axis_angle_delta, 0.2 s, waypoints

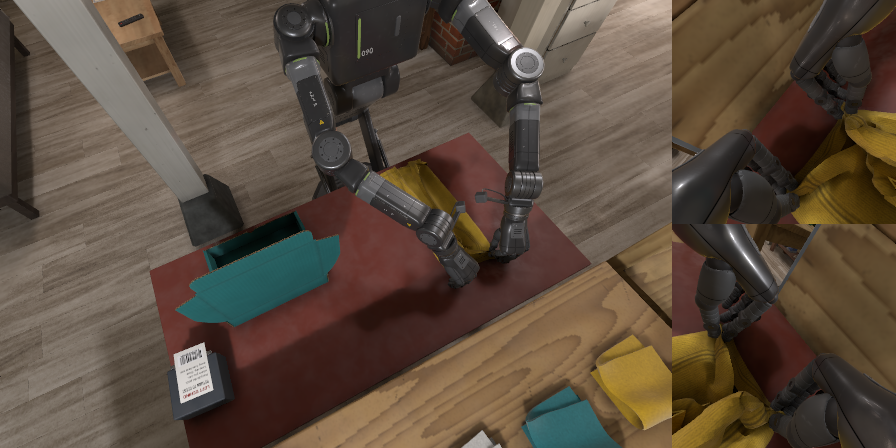R 651 -59 17, -5 5 -100, 91 42 -2, 0, tips 16 37 125, 22 52 126, 5 50 125, -12 47 122, -28 49 109. L 651 68 18, -5 -5 -100, -91 42 2, 1, tips 15 -34 125, 21 -48 125, 4 -51 126, -13 -47 122, -28 -48 109. Base. Camera 824 -473 932, -45 17 -88, 44 90 -5

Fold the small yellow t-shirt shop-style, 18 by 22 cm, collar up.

right position: 0.0 0.0 -0.1; rotation: -0.92 0.40 0.04 0.1; thumb: 0.4 3.7 -1.9; index: -0.3 -2.2 -1.1; middle: 0.0 -0.9 -0.6; ring: 0.0 0.1 0.0; little: 0.0 0.1 0.0
left position: 0.0 0.1 -0.2; rotation: -0.04 0.98 -0.18 0.1; gripper: 0.0; thumb: 0.5 -3.8 -1.7; index: -0.2 1.6 -0.8; middle: 0.1 1.0 -0.6; ring: 0.0 -0.1 0.0; little: 0.0 -0.1 0.0
base: 0.0 0.0 0.0
